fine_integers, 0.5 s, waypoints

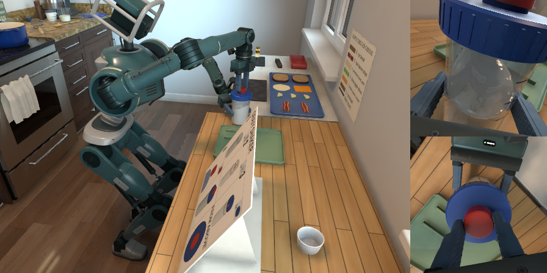R 490 56 169, 1 0 -100, 55 83 0, 37. L 492 54 53, 55 -81 -21, -83 -56 -1, 77. Base. Camera 544 -1151 643, -15 84 -52, 98 18 1
48994,5610,16940,9040,29976,0,3660,49176,5439,5268,18232,-9752,14838,7705,0,0,0

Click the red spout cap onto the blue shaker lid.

48902,5564,17246,9027,30017,-91,40,49177,5447,5335,18213,-9731,14841,6680,11,-14,-4
